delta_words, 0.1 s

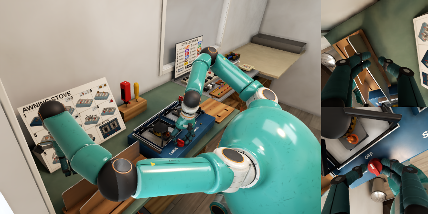R 127 668 729, -9 100 2, 93 8 35, 33, tips 0 -25 146, 12 24 147, -12 25 147. L -284 600 497, 6 100 -2, -37 4 93, 16, tips 0 17 145, 12 -16 146, -12 -16 147. Base. Camera 752, 3 55 83, 100 -5 0

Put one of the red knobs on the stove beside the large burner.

R right 0 open 12t500495500i500507500m500505500 L right 0 open 1t500499500i500500500m500500500
